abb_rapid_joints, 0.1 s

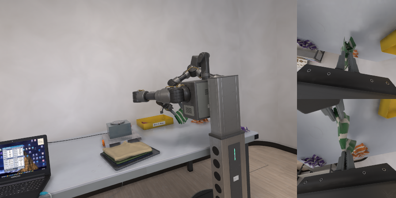R joints 121 -13 -126 84 -76 35 86, 513 -66 216, -1 -38 -92, 100 -4 0, 4. L joints 89 30 -95 103 -45 11 74, 516 26 162, -3 -66 -75, 100 -4 0, 10. Torso joints 701. Base. Camera -990 899 545, 92 -37 -12, -38 -92 -11
T_ROB_R: MoveAbsJ [120.6,-13.2,-126.3,83.9,-76.1,35.3,86.4], vmax, fine, tool0;
T_ROB_R: g_MoveTo 3.8;
T_ROB_L: MoveAbsJ [89.4,30.2,-95.2,103.2,-45.1,11.4,74.3], vmax, fine, tool0;
T_ROB_L: g_MoveTo 10.4;
Set_torso [701.1];
Set_base [0.0,0.0,0.0];

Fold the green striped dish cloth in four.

T_ROB_R: MoveAbsJ [120.6,-18.2,-131.2,79.4,-79.8,38.7,81.5], vmax, fine, tool0;
T_ROB_R: g_MoveTo 0.0;
T_ROB_L: MoveAbsJ [83.9,30.9,-93.4,101.9,-38.7,11.4,70.9], vmax, fine, tool0;
T_ROB_L: g_MoveTo 6.2;
